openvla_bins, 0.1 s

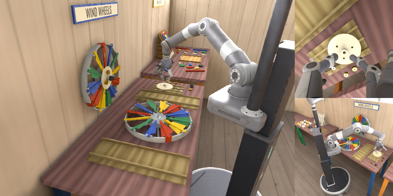R 147 -157 1709, -2 89 45, -57 -38 73, 34, tips 0 -30 176, 30 124 157, 0 28 178, -30 124 157. Base. Camera 1520, 2 -89 -46

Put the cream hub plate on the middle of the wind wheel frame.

128 131 130 128 128 129 57 128 128 128 128 128 128 128 128 128 128 128 128 128 128 128
